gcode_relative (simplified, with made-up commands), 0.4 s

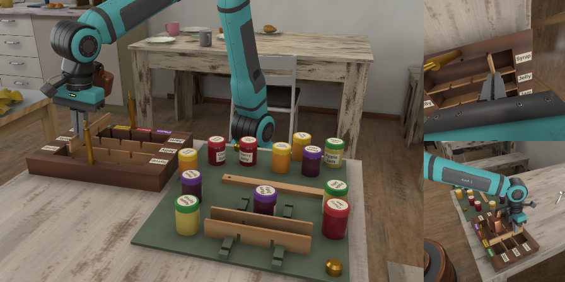R 745 -203 90, 2 -12 -99, 18 -98 12, 4. Camera 1388 472 467, -82 -40 -42, -44 90 -1

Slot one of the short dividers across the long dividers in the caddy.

G91 G1 X0.0 Y1.2 Z-0.5 A0.0 B0.0 C0.0 S0.5
